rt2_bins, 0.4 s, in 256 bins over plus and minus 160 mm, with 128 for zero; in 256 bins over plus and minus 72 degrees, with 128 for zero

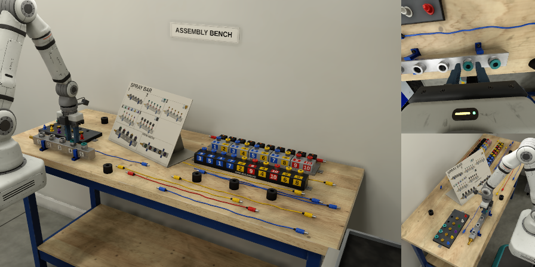R 406 6 80, -1 0 -100, -2 -100 0, 35. Base. Camera -716 -1198 741, 82 43 -38, 47 -88 1

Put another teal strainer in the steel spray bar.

0 131 131 135 128 128 128 174 128 128 128
